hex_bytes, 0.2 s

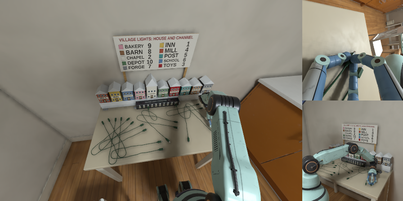R 506 685 375, 36 56 -75, -60 -48 -65, 4, tips 0 -13 145, 3 2 141, -10 8 145. Base. Camera 1503, 0 71 70, 100 0 0

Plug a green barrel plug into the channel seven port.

81A8127E2800800800FFF8008008008008008007EF7FD803800800800
